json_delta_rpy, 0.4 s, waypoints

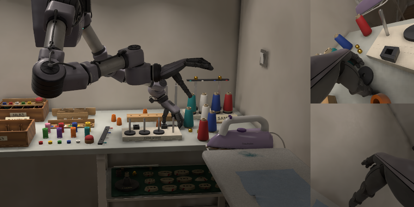R 506 -353 418, 80 -19 -57, 58 4 81, 96, tips 15 -12 123, 26 105 124, 5 106 125, -16 106 122, -40 102 103. L 523 378 15, 0 -1 -100, -87 50 -1, 70, tips 15 -4 125, 24 -90 126, 5 -88 125, -11 -40 63, -27 -38 57. Base. Camera 213 -1674 704, 10 96 -26, 99 -10 1

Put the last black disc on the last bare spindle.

{"right": {"position": {"x": 0.0, "y": -0.5, "z": 0.4}, "rotation": {"roll": 0.1, "pitch": 0.0, "yaw": 0.0}, "thumb": {"thumb_x": 0.0, "thumb_y": 0.1, "thumb_z": 0.0}, "index": {"index_x": 0.0, "index_y": -0.1, "index_z": 0.0}, "ring": {"ring_x": 0.0, "ring_y": -0.1, "ring_z": 0.0}}, "left": {"position": {"x": -0.3, "y": -1.8, "z": -1.4}, "rotation": {"roll": 0.0, "pitch": -0.4, "yaw": 0.0}, "grip": 0.66, "thumb": {"thumb_x": -0.5, "thumb_y": -2.8, "thumb_z": -0.7}, "index": {"index_x": 0.0, "index_y": 3.6, "index_z": -1.5}, "middle": {"middle_x": 0.0, "middle_y": 5.0, "middle_z": 0.0}, "ring": {"ring_x": 0.0, "ring_y": 0.0, "ring_z": 3.6}, "little": {"little_x": 0.0, "little_y": 0.0, "little_z": 3.4}}, "base": {"forward": 0.1, "left": 0.0, "turn_left": 0.0}}
